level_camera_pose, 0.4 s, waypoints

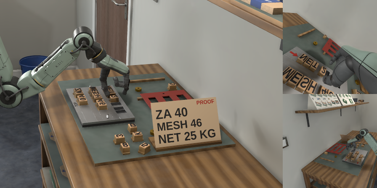R -61 741 1667, 4 100 0, 95 -3 30, 30, tips 19 22 149, 19 90 150, 8 53 85, -13 48 77. Base. Camera 819, 2 41 91, 100 -5 0
R485685667504600500595497530030t500500500i500500500m500500500r500500500 B500500500

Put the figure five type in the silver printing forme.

R503672635515598487584494554031m500500504r500500503
